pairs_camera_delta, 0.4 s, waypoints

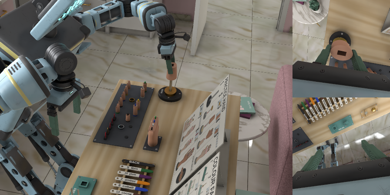R -238 67 1296, -3 83 56, -39 50 -77, 110. L 112 -132 1914, 17 84 51, -22 54 -82, 57. Base. Camera 1100, 3 -83 -56

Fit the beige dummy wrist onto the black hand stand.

L: position x=+0 y=+28 z=+18 rotation rx=+0.3 ry=-0.2 rz=+0.3 grip=-10 | base forward=+0 left=+0 turn_left=+0.0
